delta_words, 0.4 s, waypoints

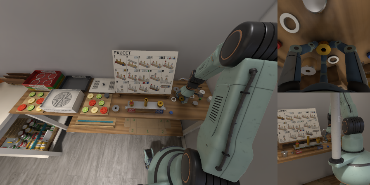R 349 672 400, 0 100 0, -89 0 -46, 37, tips 0 -26 147, 22 13 147, -24 14 147. Base. Camera 689, 0 82 57, 100 0 0

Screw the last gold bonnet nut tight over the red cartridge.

R up 3 close 17t500511495i485491493m514492493 B500500500
